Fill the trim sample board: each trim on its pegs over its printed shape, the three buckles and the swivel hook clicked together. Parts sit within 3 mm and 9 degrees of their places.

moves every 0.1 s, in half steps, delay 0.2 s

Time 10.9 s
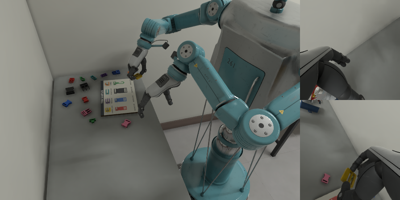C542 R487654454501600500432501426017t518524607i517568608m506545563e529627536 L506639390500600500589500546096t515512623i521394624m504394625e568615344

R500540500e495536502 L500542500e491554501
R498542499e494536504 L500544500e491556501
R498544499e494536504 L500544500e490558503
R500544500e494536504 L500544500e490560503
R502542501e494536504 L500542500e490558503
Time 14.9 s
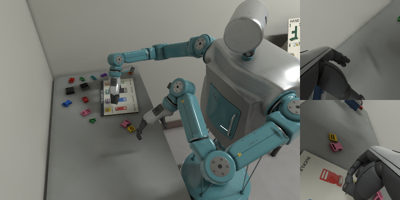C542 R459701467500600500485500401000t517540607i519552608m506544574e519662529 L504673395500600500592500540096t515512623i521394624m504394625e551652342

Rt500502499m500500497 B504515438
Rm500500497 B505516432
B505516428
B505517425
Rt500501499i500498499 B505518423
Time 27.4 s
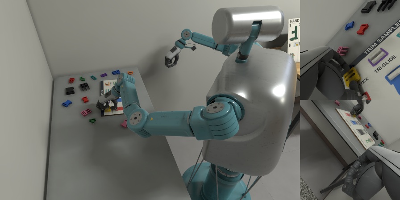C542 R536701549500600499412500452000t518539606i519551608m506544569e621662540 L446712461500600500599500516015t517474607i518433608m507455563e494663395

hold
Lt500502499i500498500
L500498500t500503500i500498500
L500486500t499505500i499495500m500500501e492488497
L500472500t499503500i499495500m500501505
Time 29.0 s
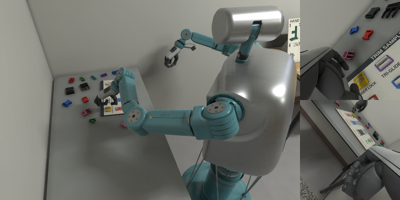C542 R533701549500600499413500451000t518539606i519551607m506544569e616662541 L445704459500600500598500518023t517480606i517427607m507457574e491659392

B522500558
B525500565
B527500569
B527500570
B526501568
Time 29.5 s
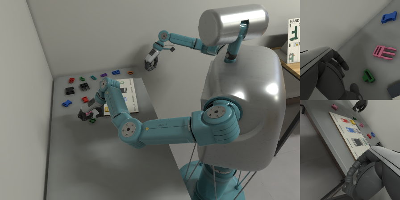C542 R499701537500600499424500436000t518539606i519551607m506544569e585662545 L429704433500600500593500536023t517480606i517427607m507457574e487659376

B524501563
B521500555
B516499544
B511500531
B506500517
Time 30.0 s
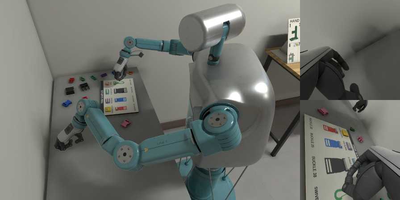C542 R457701512501600500442500418000t518539606i519551607m506544569e538662541 L416704393500600500581500558023t517480606i517427607m507457574e486659353

hold
hold
hold
hold
hold
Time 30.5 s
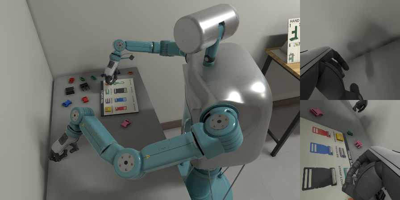C542 R449701505500600500447500415000t518539606i519551607m506544569e528662539 L415704384500600500578500563023t517480606i517427607m507457574e487659348

hold
R496500505500508500500t500501499 L504490495499502502500
R488502509500516500500t499496502i499505501m500500501 L508478490496506505500
R479502518502532501500t498486504i497519503m500500502 L516458480493512508500
R469504527502548501500t497478504i496528503m500500502 L523440470491518514500
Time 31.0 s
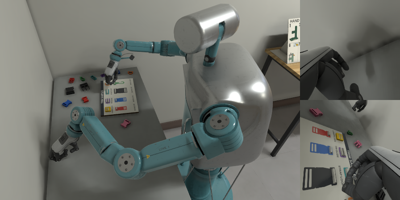C542 R448701505500600500445500416000t518539606i519551607m506544569e528662539 L415703383499600500578501562023t517480606i517427607m507457574e487659347

R457506536500564500500t498479502i497523502m500500502 L532418458489524519500
R448506543500576500500m500500504 L537402450486530521500e521472406
R445508546499582502500i500504499 L540394446487532523500e527462401
R443508548501586503500 L541392445489532526500e535460402
R442508549502586501500 L541392445491532526500e545460404
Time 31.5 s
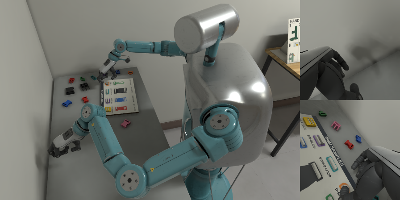C542 R437703514501600500409501458033t515514610i515580611m506544573e528662538 L422682373482598491588520543023t517480606i517427607m507457574e492654324

R440506549502586501500i500499500 L541392445491532526500e554458407
R443506548502586501500 L541392445492532527500e565456408
R443506546502584501500 L538398446495530526500e573456414
R449508541502574501500 L534412453498526523500e575460427
R458508534502562501500 L527426461499522521500
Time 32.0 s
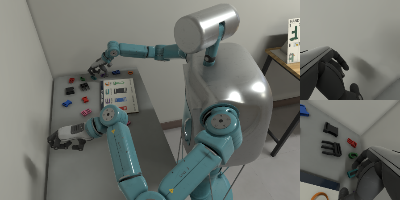C542 R424704526500600499404501527033t515514610i515580610m506544574e518666531 L431656360457590492589543517023t517480606i517427607m507457574e504645304

R472516524502546501500 L520450473499516515500
R482524515503530499500 L512470485499510508500
R490526509503516499500 L503486492
R495518502
R500510500 L500500500
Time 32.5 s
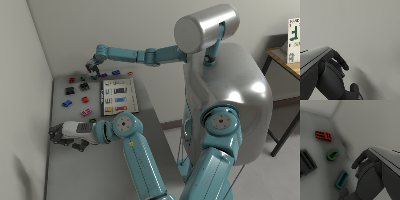C542 R414709534500600500430501571033t515514610i515580610m506544574e504666518 L438638351443582499582557500023t517480606i517427607m507457574e520637290

hold
hold
hold
R500502500
R500506500
R500508500
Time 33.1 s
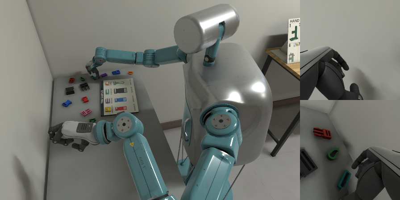C542 R414711534500600500430500572033t515514610i515580610m506544574e504666517 L438638351443582499582557500023t517480606i517427607m507457574e520637290

R500510500
R500510500
R500510500
R500510500
R500510500
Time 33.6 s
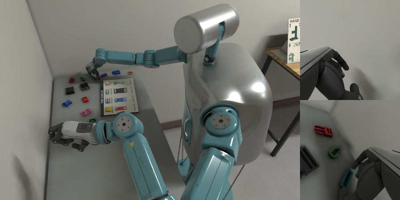C542 R413713534500600500430500572033t515514610i515580610m506544574e504667517 L438638351443582499582557500023t517480606i517427607m507457574e520637290

R500508500
hold
hold
Rt502505497i501495497
hold
hold
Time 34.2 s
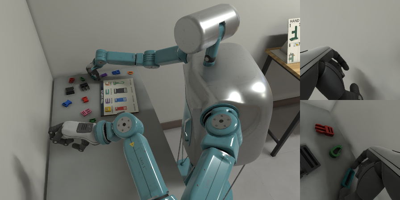C542 R413714534500600500430500572032t515515609i516578609m506544574e504667517 L438638351443582500582557500023t517480606i517427607m507457574e520637290

Ri500499500
Rt500504499i501496499m500500499
Rt500507498i501493498m500500497
Rt500509498i501491497
Rm500500497
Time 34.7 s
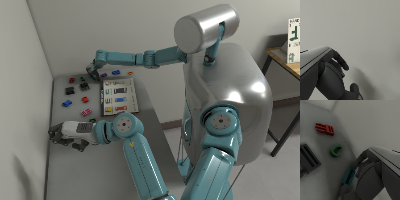C542 R414715534500600500430500572026t517518606i517575607m506544574e504667516 L438638351443582499582557500023t517480606i517427607m507457574e520637290

R500494500i501491498m500500497
R500486500m500500497
R500472500m500500497
R500460500500498500500
R503460499500494500500m500500497
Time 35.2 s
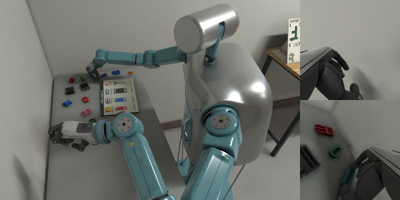C542 R414712534500600500430500572025t516519607i516575607m507544568e504667517 L437638351443582499582557500023t517480606i517427607m507457574e520637290

R505474493500486500500
R508488488500476500500m500500497
R512496483500464500500
R520500475498452499500
R523500470498440499500m500501499
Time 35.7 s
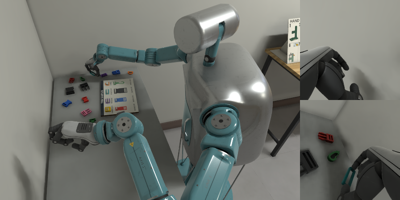C542 R415706532500600501419500558025t516519607i516575607m507544564e508666522 L437638351443582500582557500023t517480606i517427607m507457574e520637290

R525500464500428500500
R529500461500418500500
R529500459498414499500
R530500458498414499500
R532500458498414499500
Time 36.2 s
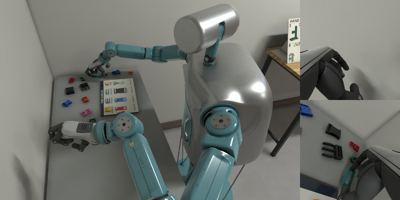C542 R422706523500600501400500503026t516519607i516575607m507545563e516666529 L438638351443582500582557500023t517480606i517427607m507457574e520637290

R532500458498412499500
R530500458498412499500
R531500456498412499500
R531500456500412500500
R530500458500414500500
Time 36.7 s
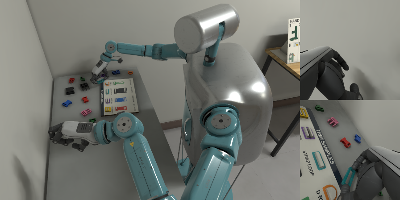C542 R430706512500600500428500430026t516519607i516575607m507545563e517664531 L438638351443582499582557500023t517480606i517427607m507457574e520637290

R529500461500420500500
R525500464500428500500
R521502471501440498500
R517508476501452498500
R512514483500466500500
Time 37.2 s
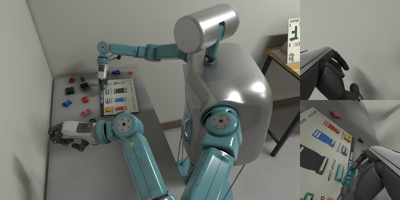C542 R437706501499600500493500400026t516519607i516575607m507545563e507661524 L438638351443582499582557500023t517480606i517427607m507457574e520637290

R508518490500478500500
R504512495501488498500
R501506498
hold
hold
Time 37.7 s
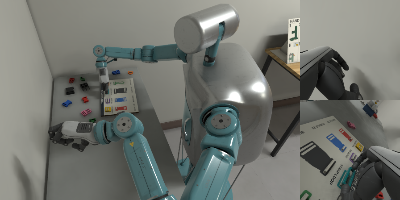C542 R440709498500600500517500401026t516519607i516575607m507545563e502661519 L437638351443582499582557500023t517480606i517427607m507457574e520637290

hold
R500502500
R501506503
R501508503
R501510503499500502500
R500510500
R500510500
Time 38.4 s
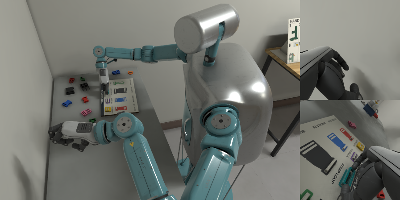C542 R440710499500600500516500401026t516519607i516575607m507545563e502661519 L438638351443582499582557500023t517480606i517427607m507457574e520637290

R500508500
hold
R500502500
hold
hold
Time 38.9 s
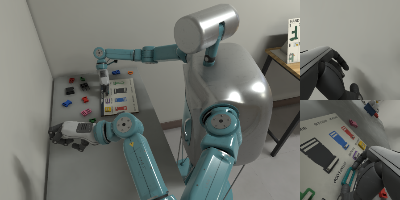C542 R440712499500600500516500401026t516519607i516575607m507545563e502662519 L438638351443582499582557500023t517480606i517427607m507457574e520637290

R500498500t500504499i501495499
Rt499500500i500499500
Rt499499500i500501500
Rt500498500i500502500
Rt499498501i500502500
R500494500t500497502i499502501
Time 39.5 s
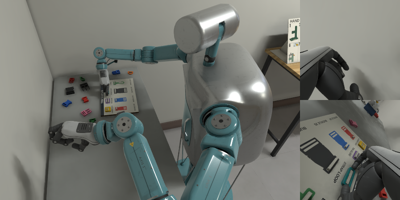C542 R440712499500600500516500401028t516518607i516576608m507545563e502662519 L438638351443582499582557500023t517480606i517427607m507457574e520637290

R500474500i499502501m500500501
R500454500m500499505
R500442500t500499500m500498507
R500442500m500499507
R499464502m500500506
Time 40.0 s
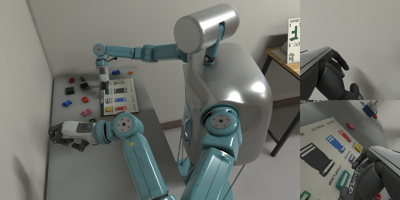C542 R440704499499600500516500401032t516515609i516579609m507543568e502660521 L438638351443582499582557500023t517480606i517427607m507457574e520637290

hold
R500500500
hold
Ri500500501
Rt501498503i500503505
Rt503492511i499511513m500500501
Rt503483515i499520514
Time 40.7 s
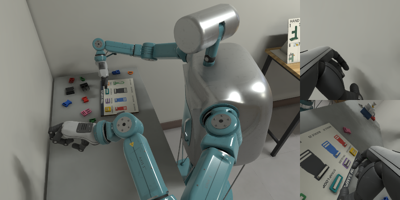C542 R440699499500600500516500401033t516514609i515580611m507543574e502658521 L438638351443582499582557500023t517480606i517427607m507457574e520637290

Rt497479510i500518508
Rt499484503i501513501
Rt499491500
Rt500496500
hold
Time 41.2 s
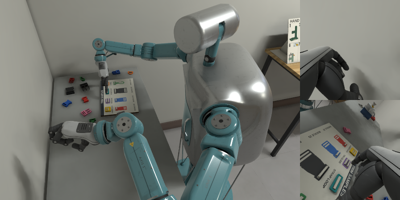C542 R440699499500600500516500401068t516491623i515605624m506543574e502658521 L438638351443582499582557500023t517480606i517427607m507457574e520637290

Rt499499500
hold
R494500498501506498500t499507501i500488502
R484500492501518498500t500511501i500483502
R466502483500538500500t500515501i500484501
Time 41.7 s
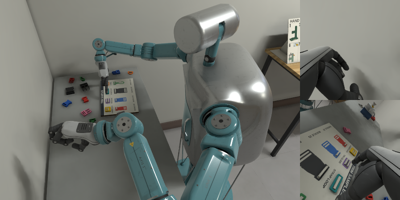C542 R440699499500600500515500401068t515490623i515603624m506543574e501658521 L438638351443582499582557500023t517480606i517427607m507457574e520637290

R444504472500562500500t500513500i500488500e503508497
R430506464500580500500t500512500i500488500
R422506464501588503500t500513500i500488500
R420504463501588503500t500513500i500495500
R422504462499586502500i500495500
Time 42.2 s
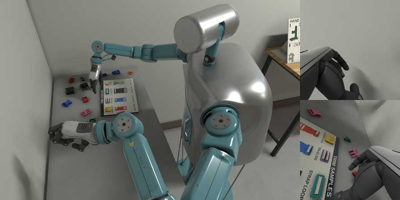C542 R425700491501600501458501409035t515511624i515579625m506543574e501660519 L437638351443582499582557500023t517480606i517427607m507457574e520637290

R436508466499572502500t500501500i500495500m500500499
R455514478499550502500i500498500m499500500
R473520486499530502500t500500499i500498500
R489522494t500508499i500493499m500500499
R498516499t500502500i500501500m501500500
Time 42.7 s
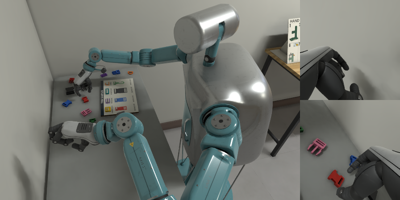C542 R411703484501600500418500443027t515517624i515573626m506543574e499663513 L437638351443582499582557500023t517480606i517427607m507457574e520637290

Rt500500501i500502500
Rm500500501
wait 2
R500502500
R500506500502502501500
R500508500
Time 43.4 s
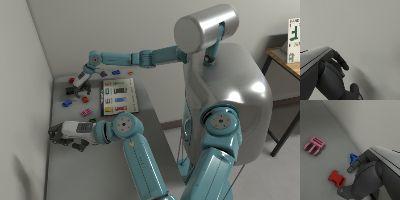C542 R410705484500600500416500446024t515519625i515573625m506543574e499664512 L438638351443582499582557500023t517480606i517427607m507457574e520637290

R500508500
R500510500
R500510500
R500510500
R500510500
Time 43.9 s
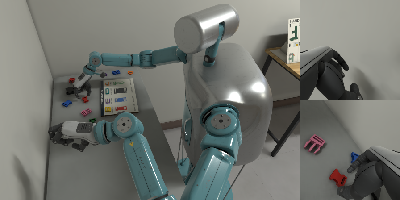C542 R410708484500600501416500446024t515519625i515573625m506543574e499665512 L438638351443582499582557500023t517480606i517427607m507457574e520637290

R500510500
R500510500
R500508500
hold
hold
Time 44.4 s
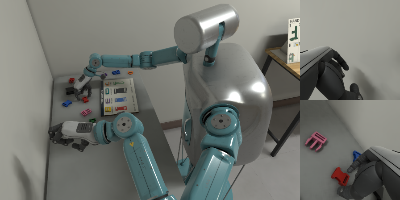C542 R410710484500600501416500446024t515519625i515573625m506543574e499666511 L438638351443582499582557500023t517480606i517427607m507457574e520637290

Rt500505500i500498500
Rt500507500i500495500
Rt500507500
R500502500t500506500i500495500
Rt500506499i500495500
Rt500506499i500495500
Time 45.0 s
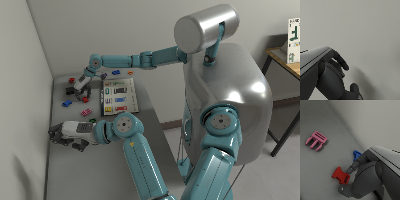C542 R410710484500600501416500446017t515525625i515570625m506543574e499666511 L438638351443582499582557500023t517480606i517427607m507457574e520637290

Rt500503499i500497499
Rt501509498i501491498m500500498
Rt501516496i502485496m500500497
Rt501517495i502483495m500500497
R500500500t501518495i502482495m500500497
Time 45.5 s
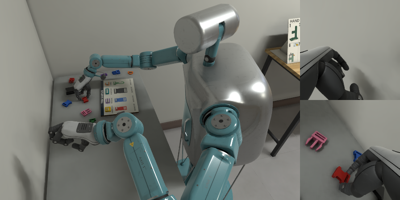C542 R410710484500600500416500446012t515528624i515567625m506543573e499666511 L438638351443582499582557500023t517480606i517427607m507457574e520637290

R500492500m500500497
R500482500i503483495m500500497
R500466500m500500497
R505456498500496500500
R526464488500482500500m500500497
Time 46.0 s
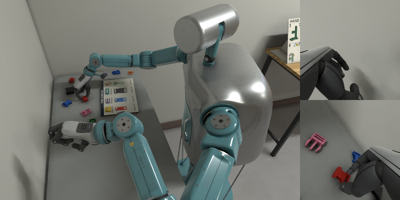C542 R410708484500600501416500446011t515529624i515566626m507544569e499665511 L437638351443582499582557500023t517480606i517427607m507457574e520637290

R552478478500464500500
R583492464498442499500m500500497
R608498454498424499500
R621500447501416498500
R623500446501414498500m500501499e526506522
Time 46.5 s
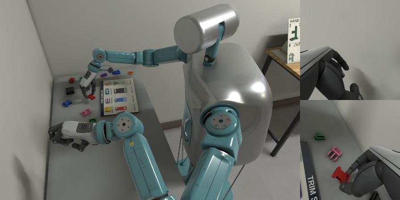C542 R423701478500600500437500422011t515529624i516566626m507544564e503665517 L437638351443582500582557500023t517480606i517427607m507457574e520637290

R618502449499416497500e518504515
R608502454499422497500
R582508466499442497500
R550514478499464497500
R525516490499482497500
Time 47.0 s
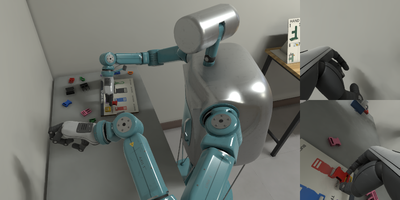C542 R455702465499600501508501400012t515529624i516566626m507545563e510668522 L438638350443582499582557500023t517480606i517427607m507457574e520637290

R508516496
R501510498
hold
R500500500
hold
